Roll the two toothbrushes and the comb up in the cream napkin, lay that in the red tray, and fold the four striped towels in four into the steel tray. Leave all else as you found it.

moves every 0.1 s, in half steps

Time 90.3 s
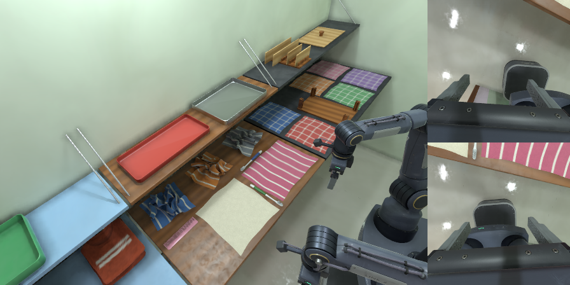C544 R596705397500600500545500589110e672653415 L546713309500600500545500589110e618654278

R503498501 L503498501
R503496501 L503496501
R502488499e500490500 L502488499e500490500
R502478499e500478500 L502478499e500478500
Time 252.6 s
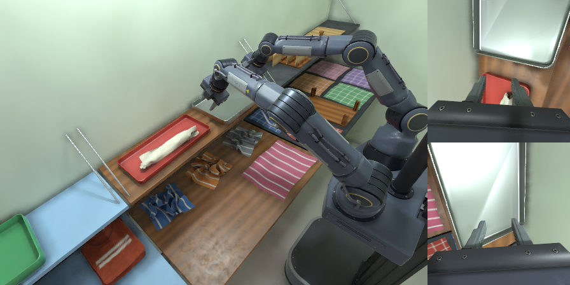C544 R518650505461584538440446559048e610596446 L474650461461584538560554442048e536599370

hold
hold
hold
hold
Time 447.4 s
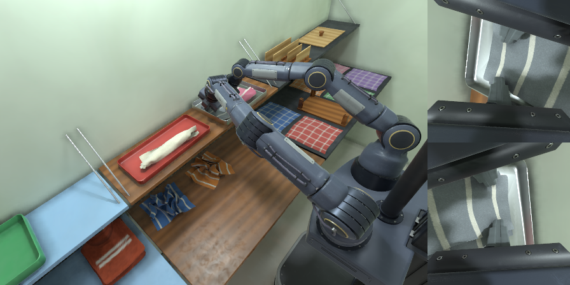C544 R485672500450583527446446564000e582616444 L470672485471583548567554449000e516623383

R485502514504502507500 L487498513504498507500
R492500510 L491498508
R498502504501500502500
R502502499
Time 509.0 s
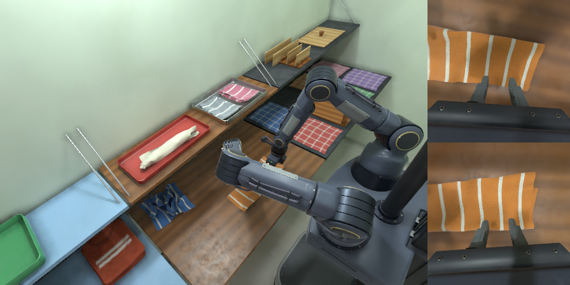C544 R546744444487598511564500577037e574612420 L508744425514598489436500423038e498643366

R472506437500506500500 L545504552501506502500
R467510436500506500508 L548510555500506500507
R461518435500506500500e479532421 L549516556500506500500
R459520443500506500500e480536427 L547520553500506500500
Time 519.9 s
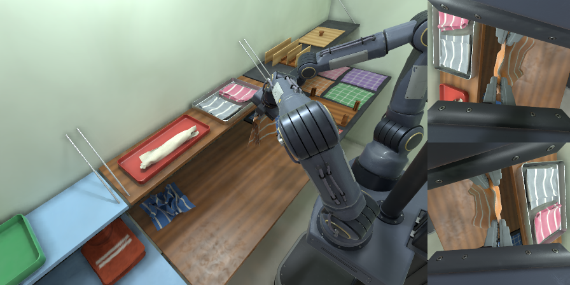C544 R539651452454585525446451569003e636574416 L525651438476585547566550444008e534583335

R472432527517496515500 L479434520514490515500
R469432529515500517500 L473432524515492517500
R467428530515502517500 L470426528515494517500
R465424534515502517500 L465422534514494515500
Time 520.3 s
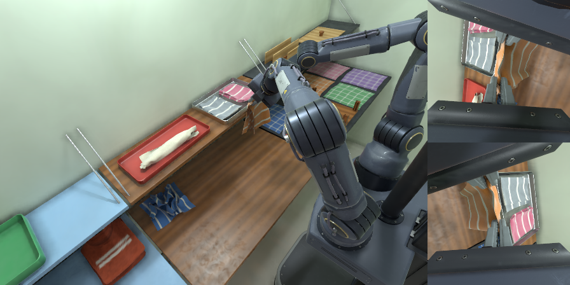C544 R532637458445576534453438563003e638574416 L519637443465577554563562453007e537582334

R461420536517502515500 L461422536514494515500
R459420540517502515500 L457420541517494515500
R461422536514502515500 L458422538517494515500
R474448523509500511500 L474448526
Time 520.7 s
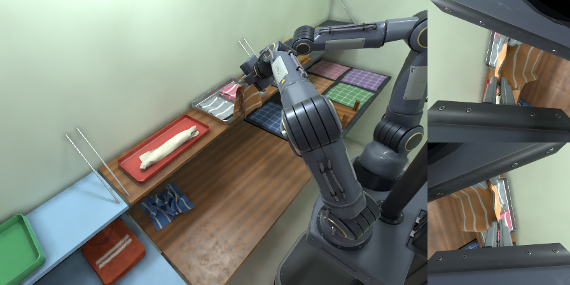C544 R525623466439568542459428557003e634574416 L511623451456568559558572462007e536582338

L493480507503498505500
R502496499
hold
hold
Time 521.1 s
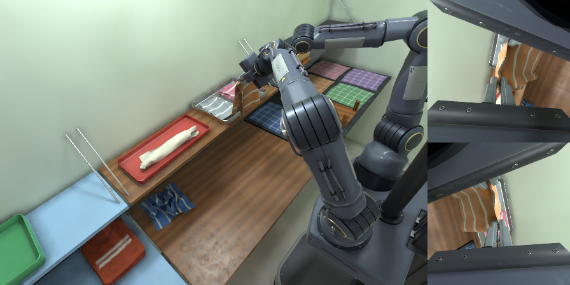C544 R524620467438566543461427555003e634575416 L510620452454566560557573463007e537582339

hold
hold
L501500497
hold
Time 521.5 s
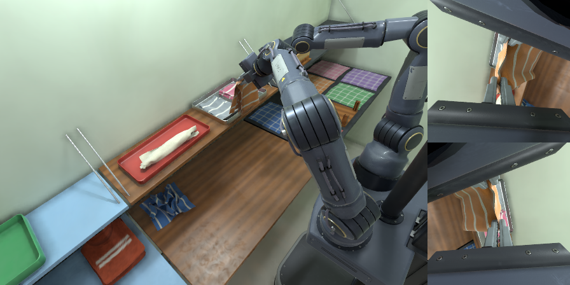C544 R524620467438566543461427556003e634575416 L510620452454566560557573463007e536582339

hold
hold
hold
hold
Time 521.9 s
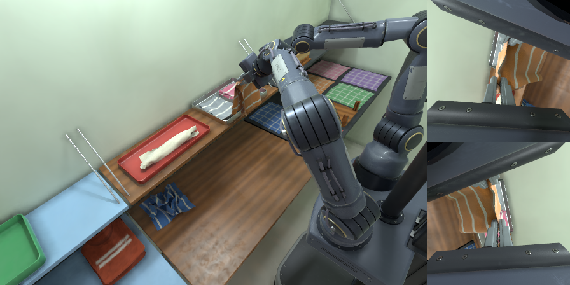C544 R524620467438566543461427556003e634575416 L509620452454566560557573463007e536582339

hold
R501498497
hold
hold
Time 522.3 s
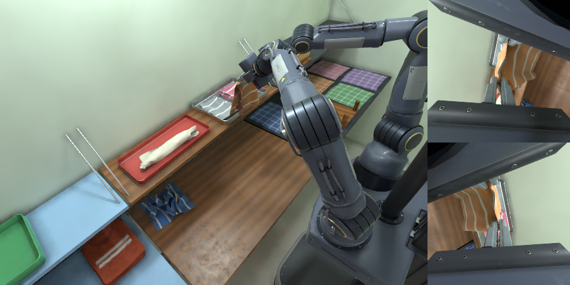C544 R523620467438566543461427556003e634575416 L509620452454566560557573463007e536582339

hold
hold
hold
hold
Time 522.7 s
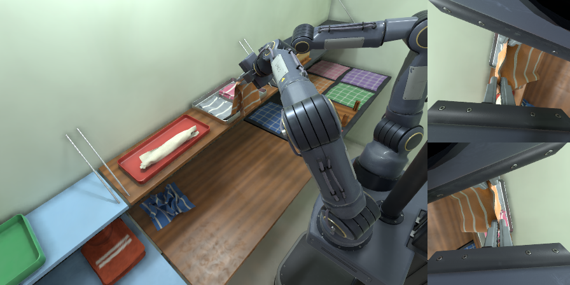C544 R523620467438566543461427556003e634575416 L509620452454566560557573463007e536582339

hold
hold
hold
hold
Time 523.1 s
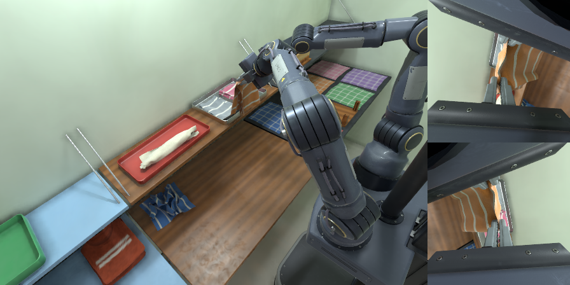C544 R523620467438566543461427556003e634575416 L509620452454566560557573463007e536582339

hold
hold
R505502497499500498500 L505502497499500498500
R514514492493498493500 L514514492493502493500
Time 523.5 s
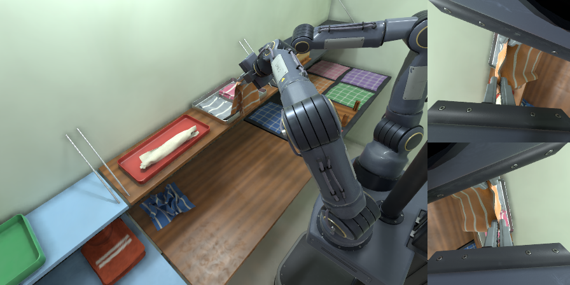C544 R524621466439567542460428556003e634575416 L510621452455567559558573463007e536582339

R523526483487496487500 L523526483486504485500
R528534480484496482500 L528534480483504480500
R528538480483496480500 L528536480483504480500
R528538480481494481500 L527538483481506481500
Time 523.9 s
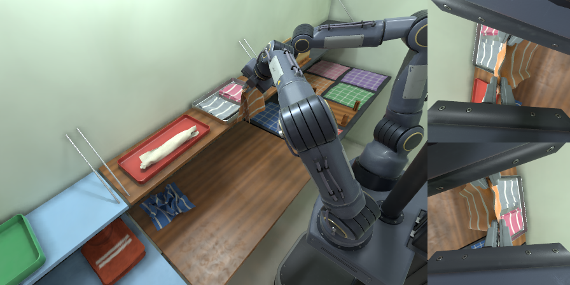C544 R529628463446578532450440563003e634575418 L515628448466578552565559453007e535583339

R527538483481494481500 L527538483481506481500
R527538483481496481500 L527540483481504481500
R526540481482496478500e480502503 L526540481483504480500e478514514
R526542481482494478500 L524540482483506480500
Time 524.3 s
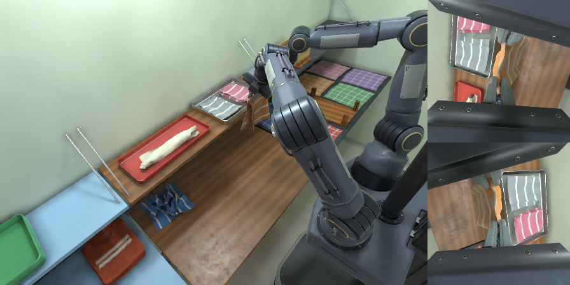C544 R534636459457588519440457568003e632575420 L520637445479588542570543444007e532585342

R524542485480494479500 L523540483480506479500
R525544487480496479500 L526544486480506479500
R525544487479496478500 L525544487480504479500
R525542487482494478500 L522542486480504479500
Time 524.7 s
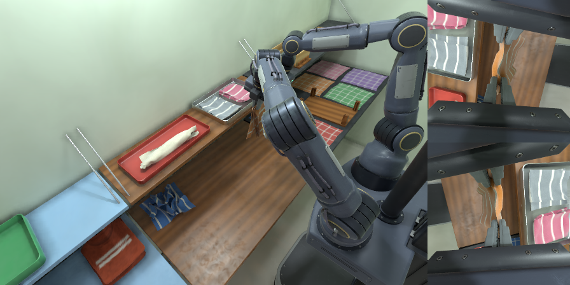C544 R539646457471595504433476570003e628577422 L525646442494595529573524436007e528588346

R524544485480494479500 L525544487479506478500
R523544488480494479500 L523546488480506479500
R521542489480496479500 L521542489481504481500
R514526492 L514526492488502489500
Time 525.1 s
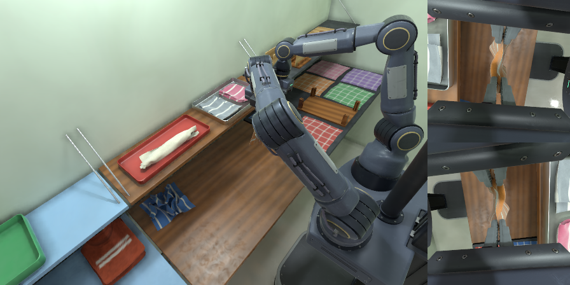C544 R543655455484598490429495570003e621579425 L529655440508598515573504432008e524592352

R507510496497498495500
hold
R503498498500500500500 L502498499
hold
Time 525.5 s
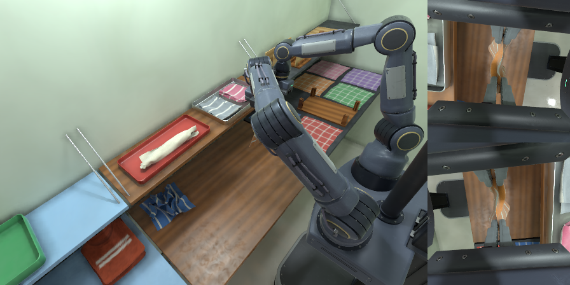C544 R543655454485598490428496569003e620579426 L529655440509598515573504432008e523593353

hold
hold
R502498499
hold
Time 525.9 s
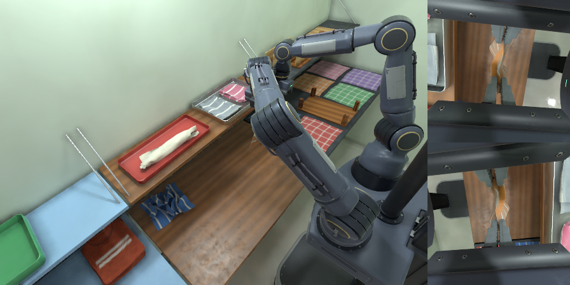C544 R543655454485598490428496569003e620579426 L529655440509598515573504432008e523593353

L500500500
hold
hold
hold
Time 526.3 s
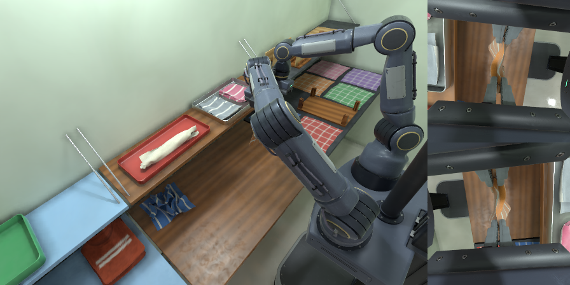C544 R543655454485598490428496569003e620579426 L529656440509598515573504432008e523593353

hold
hold
hold
hold
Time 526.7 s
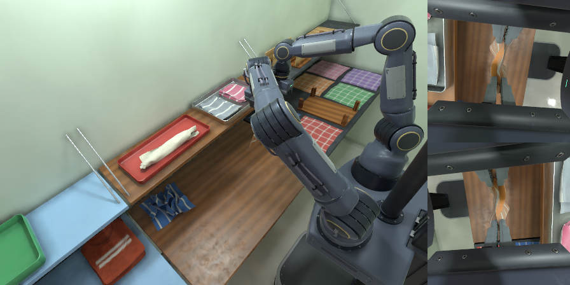C544 R543655454485598490428496569003e620579426 L529656440509598515573504432008e523593353

hold
hold
R501496497506500491500 L503502498509500492500
R501494497515500483500 L504508500515500483500
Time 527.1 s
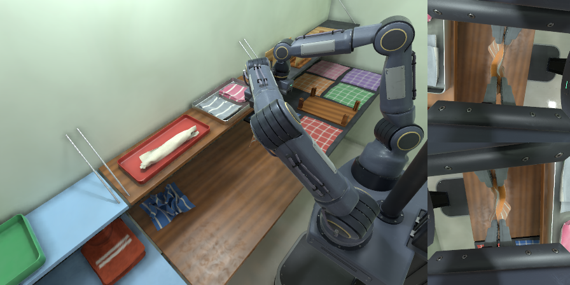C544 R543655454489599493428497569003e619579425 L529656440512597519573504432008e523593352

R499494494521500480500 L502512499521500480500
R500494496521500480500 L503512501521502480500
R501494497521500480500 L504510500519502481500
R501494497519500481500e461510468 L504510500519500481500
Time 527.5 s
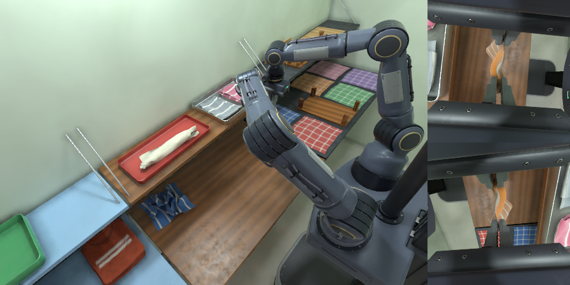C544 R542654454501600506428497569003e613581421 L529659440524592530573503432008e518595345

R500494496519500481500 L503512501521500480500
R500494496521500480500 L503512501521500480500
R501494497521500480500 L504512502521500480500
R501494497519500481500 L506512501521500480500
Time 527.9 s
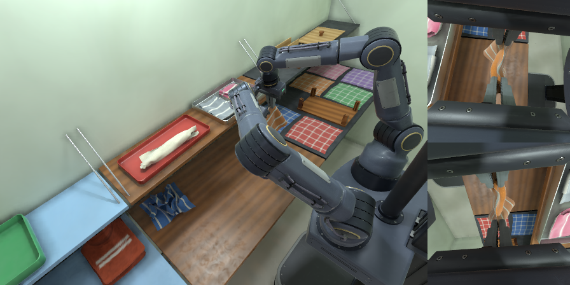C544 R542653453517596521427498569003e606583414 L530662441538581544573502432008e513599339

R501494497519500481500 L506512501521500480500
R501494497519500481500 L506512501517502482500
R502496499513500487500 L503506501511502488500
hold
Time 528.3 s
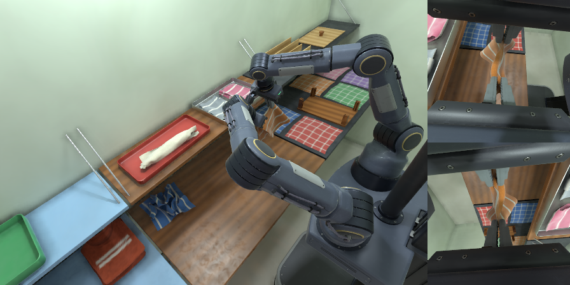C544 R541652453527591531427498568003e600586410 L530664441547572551573501432008e508605335

hold
hold
hold
hold
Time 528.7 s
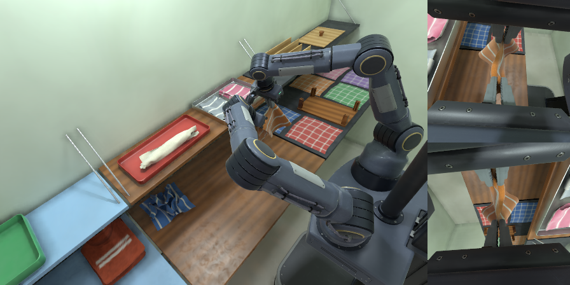C544 R541652453527591531427498568003e599586410 L530664441547572551573501432008e508605334

L504498500
R506498501
hold
hold
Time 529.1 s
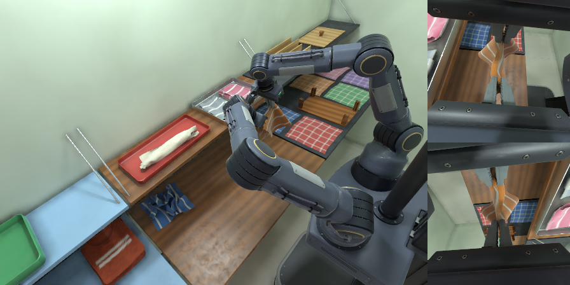C544 R542652453527591531427498568003e600586410 L530663441547572551573501432008e508605334

hold
hold
hold
hold
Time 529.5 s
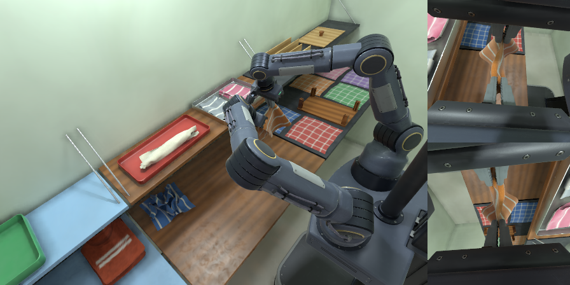C544 R542652453527591531427498568003e600586410 L530663441547572551573501432008e508605334

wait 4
L503498498500500500513
hold
hold
L503500501
hold
hold
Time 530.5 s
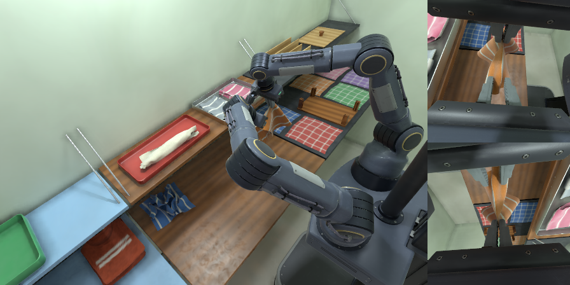C544 R542652453527591531427498568003e600586410 L530664441547572551573501432021e508605334

hold
hold
hold
hold
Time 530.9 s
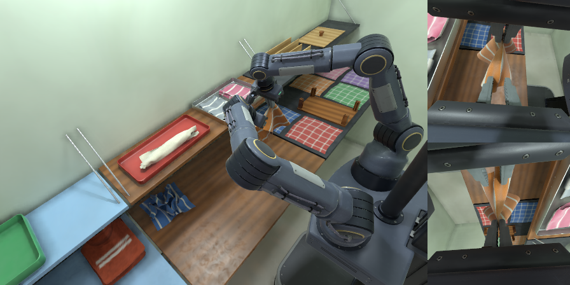C544 R542652453527591531427498568003e600586410 L530664441547572551573501432021e508605334

hold
hold
hold
hold
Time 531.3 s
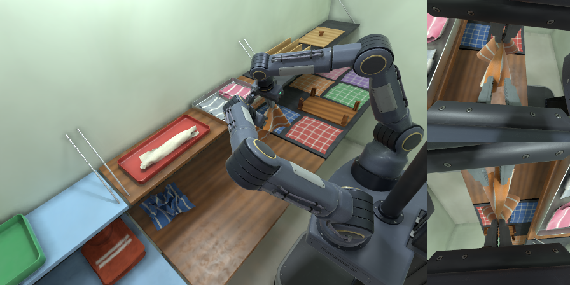C544 R542652453527591531427498568003e600586410 L530664441547572551573501432021e508605334

hold
hold
hold
hold
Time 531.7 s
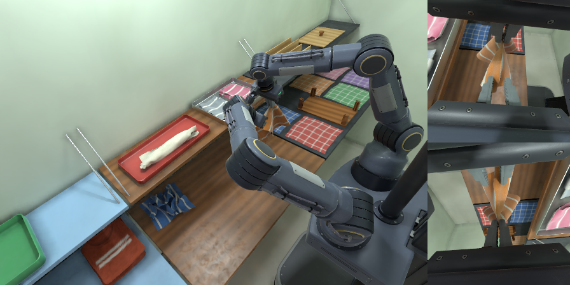C544 R542652453527591531427498568003e600586410 L530664441547572551573501432021e508605334

hold
hold
hold
hold
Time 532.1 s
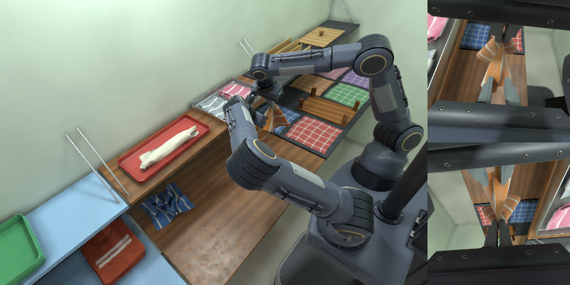C544 R542652453527591531427498568003e600586410 L530664441547572551573501432021e508605334

hold
hold
L502502499502500499508
L493528493509500492500
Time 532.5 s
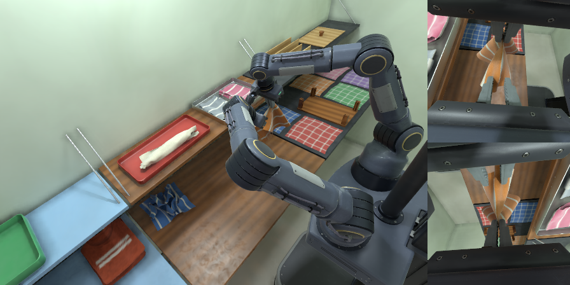C544 R542652453527591531427498568003e600586410 L530664441547571552573501432021e508605334

L486556485515500483516
L485570483519502478500
L490564492521502480510
L496560498519502481500
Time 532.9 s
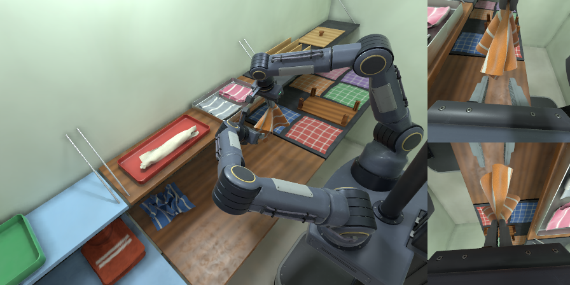C544 R542652453527591531427498568003e600586410 L527678439557556560572500431039e498620329

L502556503518500484503
L505554508517500485500
L510552513517500485500
L513546518517500485500
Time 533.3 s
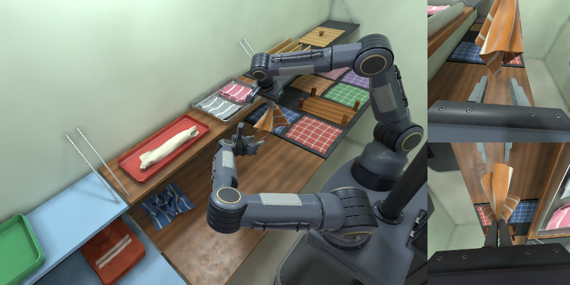C544 R542652453527591531427498568003e600586410 L528689440563542566572500431042e491638327

L517540520515498486500
L514524515511498491500
L508508505503500498503
L504500500500500500500
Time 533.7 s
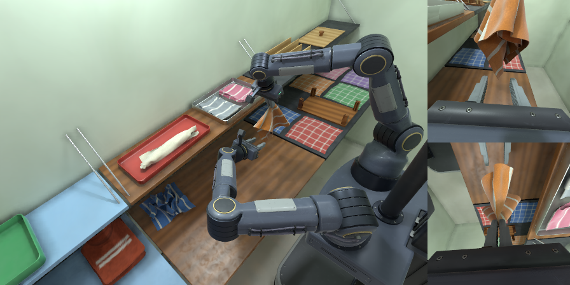C544 R542652453527591531427498568003e600586410 L529693443565534568572500431042e489651328

hold
hold
hold
hold
hold
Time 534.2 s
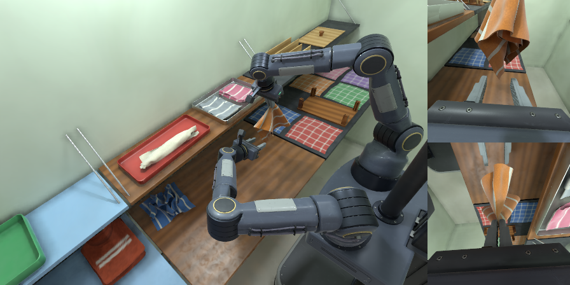C544 R542652453527591531427498568003e600586410 L530693443565534568573500431045e489651328

L514502510500500500497
L525508522502500499500
L532510529503500498500
L532510529503500498497
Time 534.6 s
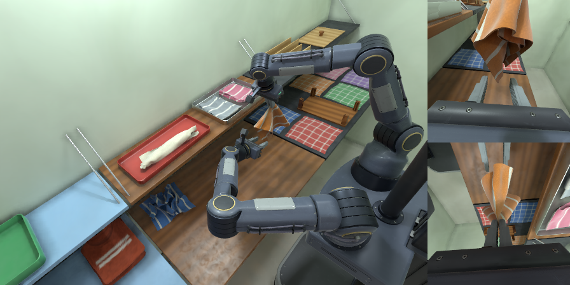C544 R542652453527591531427498568003e600586410 L533695446565533568573500431042e489653332

L532510529
L530510526502500499500
L521504515
hold
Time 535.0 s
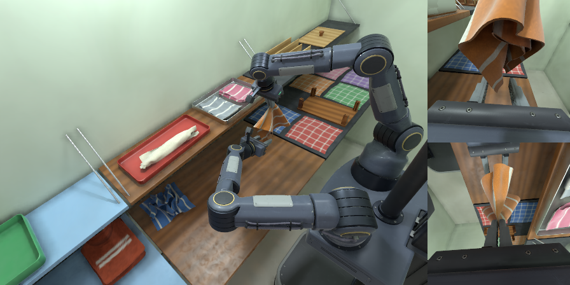C544 R542652453527591531427498568003e600586410 L539697451566531569572500431038e489656337

L503498501
hold
L503498501500500500493
hold
hold
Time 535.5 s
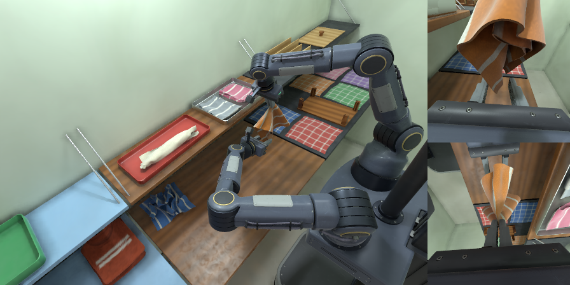C544 R542652453527591531427498568003e600586410 L539697451565531569573500431031e489656337

L502498499500500500493
hold
L503500501500500500493
hold
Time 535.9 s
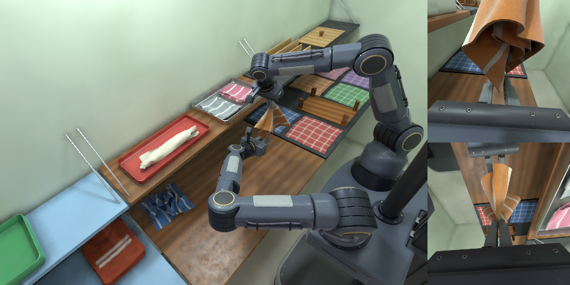C544 R542652453527591531427498568003e600586410 L539697451566531569572500431017e489656337

L504500500500500500493
L502498499
L502498499500500500496
hold
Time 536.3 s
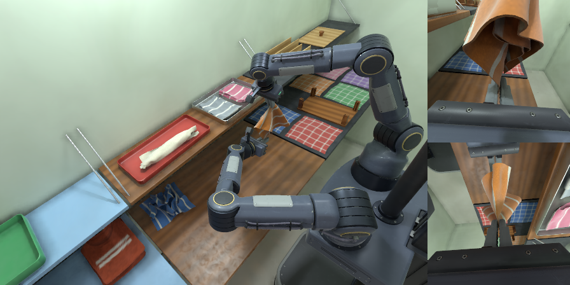C544 R542652453527591531427498568003e600586410 L539697451566531569572500431003e489656337

L503498501500500500497
hold
hold
hold
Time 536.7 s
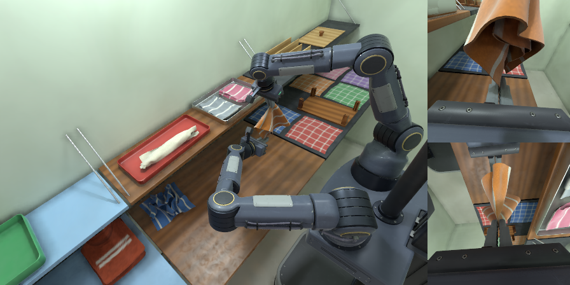C544 R542652453527591531427498568003e600586410 L539697451566531569572500431002e489656337

hold
hold
hold
hold
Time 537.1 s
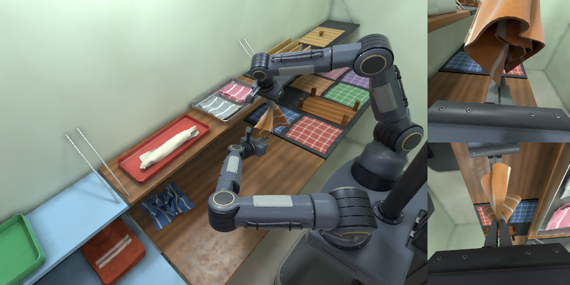C544 R542652453527591531427498568003e600586410 L539697451566531569572500431002e489656337

hold
hold
hold
R503500498493500504500 L484484475489500512500
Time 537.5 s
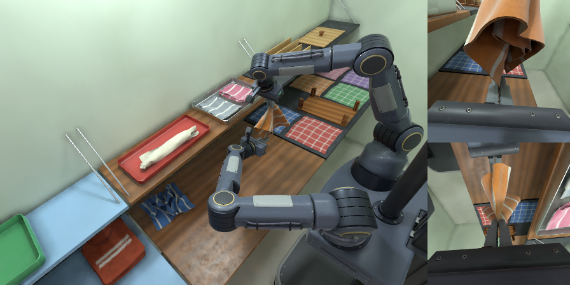C544 R542652453527591531427498568003e600586410 L539697451566531569572500431002e489656337

R502502496489500509500 L465468449478500521500
R503502493486500511500 L458456437472500527500
R499504491486500511500 L459454438472502527500
R496506490486500511500 L459452443470502528500
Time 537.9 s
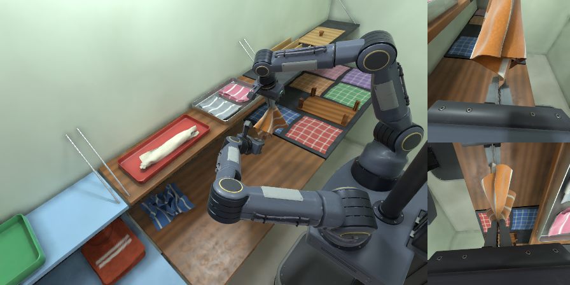C544 R541653452520595523427499569003e603584413 L530689440559552562573500431002e493631331

R495508489486500511500 L461450444470500528500
R497508488487500510500 L467450447470500528500
R498510485487500510500 L472448451472500527500
R495512484485500514500 L472444456469500526500
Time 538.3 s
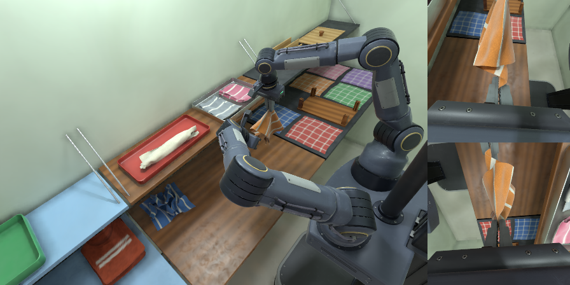C544 R540655449513598514427500569003e605583415 L523679429546574549573501431002e505608328

R495514484482500516500 L475444459469500526500
R491516482483500518500 L477442460470502528500
R488518477483502518500 L477438460472502527500
R485522472482500516500 L478436462472500527500
